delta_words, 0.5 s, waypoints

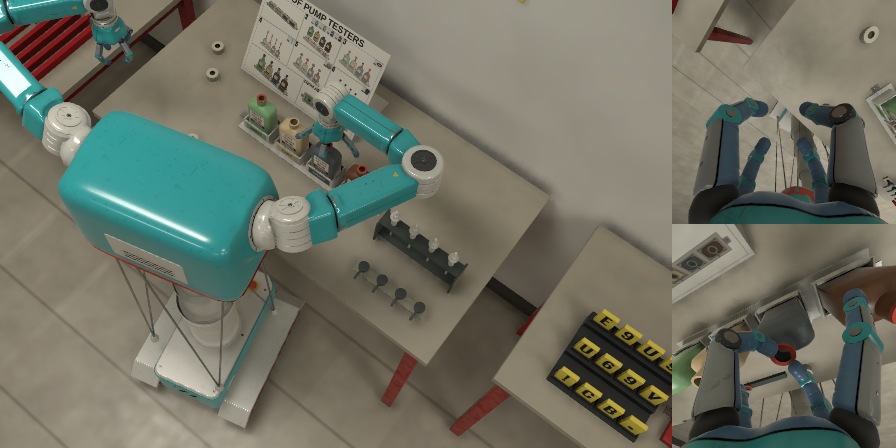R 50 1642 994, -1 100 1, -31 1 -95, 21, tips 0 -18 111, 80 0 120, 0 16 111, -82 0 119. L -497 1517 1182, -1 100 -1, 60 1 80, 50, tips 0 31 123, 32 0 123, 0 -32 123, -31 0 123. Base. Camera 1796, 4 91 42, 100 -4 0

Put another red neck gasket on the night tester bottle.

R right 0 tipnear 1 tipright 1 open 6t500496500i500500500m500504500r500500500 L right 0 tipaway 0 open 1t500500500i500500500m500499500r499500500 B500500500
